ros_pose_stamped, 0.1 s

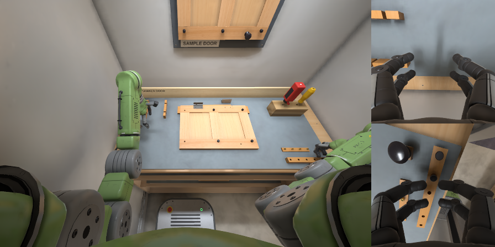R 332 -667 54, 1 1 -100, -97 -26 -1, 17, tips 18 -17 131, 18 16 130, -18 17 130, -18 -16 130. L 535 214 102, 0 0 -100, -100 0 0, 69, tips 19 42 147, 18 -43 146, -18 -43 147, -18 42 146. Base. Head 0 56. Camera 104 -3 705, 56 0 -83, 0 -100 0
right_pose: {position: {x: 0.3318, y: -0.6675, z: 0.0542}, orientation: {x: -0.793, y: 0.609, z: 0.000, w: 0.005}}
right_gripper: {position: 0.0174}
right_thumb: {thumb_x: 0.0184, thumb_y: -0.0172, thumb_z: 0.1309}
right_index: {index_x: 0.0184, index_y: 0.0162, index_z: 0.1303}
right_middle: {middle_x: -0.0184, middle_y: 0.0166, middle_z: 0.1302}
right_ring: {ring_x: -0.0184, ring_y: -0.0163, ring_z: 0.1304}
left_pose: {position: {x: 0.5350, y: 0.2142, z: 0.1025}, orientation: {x: -0.706, y: 0.709, z: 0.000, w: 0.000}}
left_gripper: {position: 0.0691}
left_thumb: {thumb_x: 0.0185, thumb_y: 0.0424, thumb_z: 0.1465}
left_index: {index_x: 0.0184, index_y: -0.0426, index_z: 0.1465}
left_middle: {middle_x: -0.0184, middle_y: -0.0428, middle_z: 0.1465}
left_ring: {ring_x: -0.0184, ring_y: 0.0418, ring_z: 0.1461}
base: {forward: 0.0000, left: 0.0000, turn_left: 0.000}
head: {pan: -0.002, tilt: 0.978}

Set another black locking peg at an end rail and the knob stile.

right_pose: {position: {x: 0.3298, y: -0.6707, z: 0.0470}, orientation: {x: -0.793, y: 0.609, z: -0.002, w: 0.002}}
right_gripper: {position: 0.0172}
right_index: {index_x: 0.0184, index_y: 0.0160, index_z: 0.1304}
right_middle: {middle_x: -0.0184, middle_y: 0.0175, middle_z: 0.1303}
right_ring: {ring_x: -0.0184, ring_y: -0.0164, ring_z: 0.1303}
left_pose: {position: {x: 0.5351, y: 0.2146, z: 0.1022}, orientation: {x: -0.706, y: 0.709, z: 0.000, w: 0.000}}
left_thumb: {thumb_x: 0.0185, thumb_y: 0.0423, thumb_z: 0.1464}
left_index: {index_x: 0.0184, index_y: -0.0424, index_z: 0.1465}
left_middle: {middle_x: -0.0184, middle_y: -0.0430, middle_z: 0.1465}
left_ring: {ring_x: -0.0184, ring_y: 0.0421, ring_z: 0.1461}
